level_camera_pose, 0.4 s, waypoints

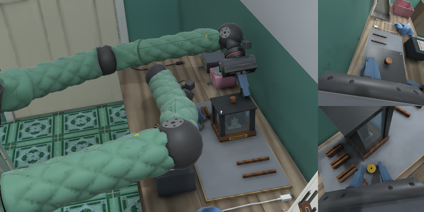R 54 919 1304, 60 78 -20, -32 0 -95, 40. L 206 814 1294, 15 64 -75, -98 0 -20, 0. Camera 1732, -5 54 84, 100 9 0
R513730576560578480468500405040 L552703573515564425402500480000

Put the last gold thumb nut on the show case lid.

R514730576560578480468500405018 L552704573515564425402500480000
